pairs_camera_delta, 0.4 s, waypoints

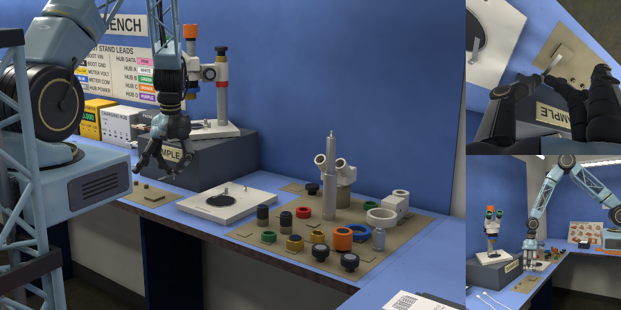R -179 37 1649, -1 91 41, -98 -8 16, 4, tips 0 -16 175, 30 103 173, 0 11 178, -30 95 176. Base. Camera 599, -2 -96 -29

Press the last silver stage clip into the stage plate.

position x=+154 y=+22 z=-57 rotation rx=-1.5 ry=-0.4 rz=+0.9 grip=-4 thumb thumb_x=+0 thumb_y=+24 thumb_z=-12 index index_x=+0 index_y=+5 index_z=-4 middle middle_x=+0 middle_y=-39 middle_z=-23 ring ring_x=+0 ring_y=+0 ring_z=+0 | base forward=+0 left=+0 turn_left=+0.0
